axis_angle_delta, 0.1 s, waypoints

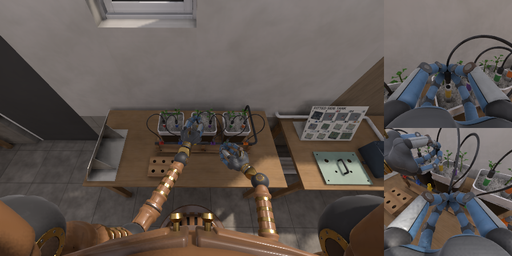R 528 -191 238, 81 48 -34, 15 -73 -67, 5, tips 0 -9 177, 11 4 178, 2 16 175, -13 -4 174. L 695 -35 292, 94 -33 3, -25 -67 70, 17, tips 0 12 178, 15 -3 178, 2 -24 178, -22 1 177. Base. Head 0 57. Camera 103 -2 1116, 54 0 -84, 0 -100 0

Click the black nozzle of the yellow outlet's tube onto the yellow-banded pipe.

right position: 0.0 0.1 0.0; rotation: 0.07 -0.94 -0.32 0.3; gripper: 0.0; thumb: 0.0 2.5 -1.8; index: -3.6 -0.3 -3.1; middle: -0.2 -3.2 -2.3; ring: 2.9 0.4 -2.3
left position: 0.7 -0.2 -0.7; rotation: -0.12 0.63 0.77 0.4; gripper: 0.2; thumb: 0.0 -0.5 -0.3; index: -0.8 0.3 -0.5; middle: -0.2 0.8 -0.4; ring: 0.5 -0.1 -0.3
base: 0.0 0.0 0.0
head: -0.4 0.0
